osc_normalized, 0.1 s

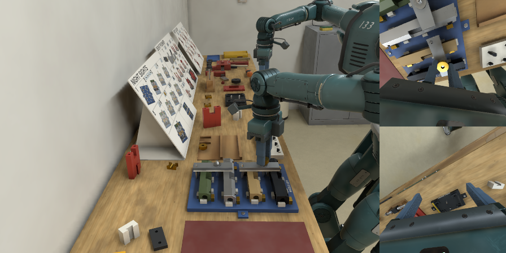R 390 -330 123, 0 0 -100, 15 99 0, 110. L 382 283 69, 0 0 -100, -40 -92 0, 26. Base. Camera 387 1065 510, 22 -89 -41, -98 -21 -6

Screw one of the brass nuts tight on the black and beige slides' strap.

[0.000, 0.000, 0.000, 0.000, 0.000, 0.000, -1.00, 0.000, 0.000, 0.003, 0.000, 0.000, -0.310, 1.00, 0.000, 0.000, 0.000]
